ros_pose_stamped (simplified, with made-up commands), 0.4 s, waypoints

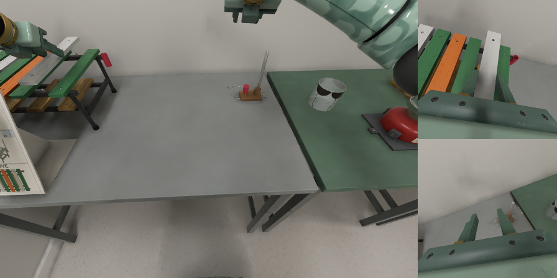R 724 -123 311, 78 -11 -62, -15 -99 -1, 43. L 743 449 221, 70 1 -71, 2 -100 1, 39. Base. Camera 200 -3 458, 63 -3 -78, -4 -100 0
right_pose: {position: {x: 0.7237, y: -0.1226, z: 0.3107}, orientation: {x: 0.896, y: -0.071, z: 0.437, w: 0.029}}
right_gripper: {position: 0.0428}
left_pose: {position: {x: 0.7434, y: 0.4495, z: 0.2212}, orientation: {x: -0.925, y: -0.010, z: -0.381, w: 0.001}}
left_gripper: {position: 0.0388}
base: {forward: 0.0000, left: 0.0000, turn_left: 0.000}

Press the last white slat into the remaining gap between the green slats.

right_pose: {position: {x: 0.7229, y: -0.1229, z: 0.3110}, orientation: {x: 0.896, y: -0.077, z: 0.436, w: 0.031}}
left_pose: {position: {x: 0.7434, y: 0.4495, z: 0.2152}, orientation: {x: -0.925, y: -0.010, z: -0.381, w: 0.001}}
left_gripper: {position: 0.0288}
base: {forward: -0.0003, left: -0.0004, turn_left: -0.001}
